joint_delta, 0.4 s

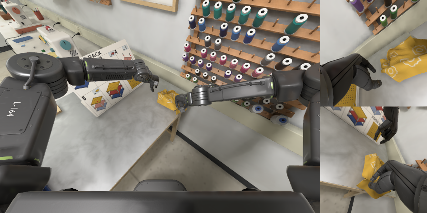R joints 102 40 -126 115 44 -40 73, 503 -102 70, 0 0 -100, 88 47 0, 0, tips 12 34 103, 14 45 104, 6 38 53, -8 36 47, -18 35 43. L joints 97 22 -114 83 72 -40 46, 619 32 106, -1 0 -100, -89 46 1, 14, tips 13 -21 105, 13 -58 106, 5 -36 62, -8 -34 56, -18 -33 50. Torso joints 700. Base. Head 0 52. Camera 130 -1 563, 61 0 -79, 0 -100 0

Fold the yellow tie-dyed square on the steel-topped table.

Rt502506498i501494498m500500500r500499500l500499501 L456450498463426496595501t500500500i500500500m500500500r500500500l500500500 E500500
